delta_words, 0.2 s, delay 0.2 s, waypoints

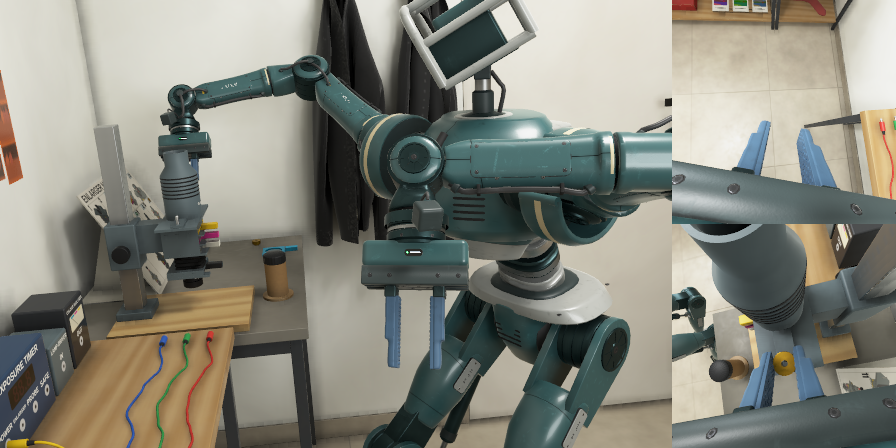R -352 289 1404, 4 87 -50, -100 0 -7, 22. L 58 324 614, -11 87 -48, -98 0 21, 32. Base. Camera 562, -2 27 96, 100 7 0

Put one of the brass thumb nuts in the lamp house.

R down 8 near 2 tipaway 0 close 8 L right 0 tipnear 1 B500500501
